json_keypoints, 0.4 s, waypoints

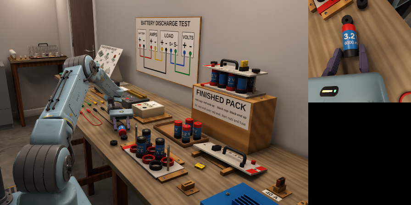R 414 350 19, -29 -77 -58, -94 35 1, 44. Camera -21 -648 467, 51 81 -29, 85 -53 0
{"arm": {"points": [448.1, 441.6, 88.5, 443.6, 338.6, 19.2, 383.7, 360.8, 19.6]}}

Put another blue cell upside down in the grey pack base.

{"arm": {"points": [449.7, 438.2, 85.9, 445.0, 335.2, 16.6, 385.1, 357.4, 17.1]}}
